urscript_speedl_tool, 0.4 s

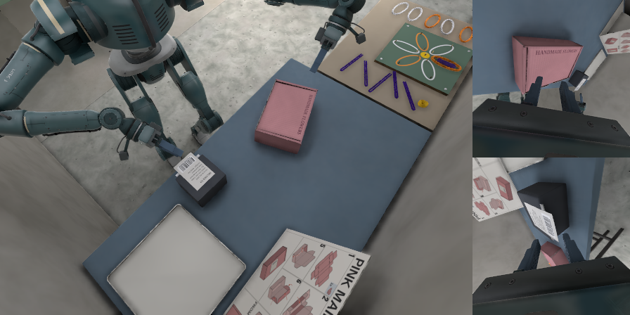R -212 680 353, 79 54 -27, -42 82 40, 45. L 238 604 621, -41 75 -52, -28 -65 -71, 35. Base. Camera 782, -3 90 44, 100 4 0

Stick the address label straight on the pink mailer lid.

speedl(in_tool([0.032, -0.010, 0.052, 0.00, 0.01, 0.01]), a=5) # right
rq_move(151) # right
speedl(in_tool([0.000, 0.000, 0.000, 0.00, 0.00, 0.00]), a=5) # left
rq_move(174) # left
set_base([0.000, 0.000, 0.000])
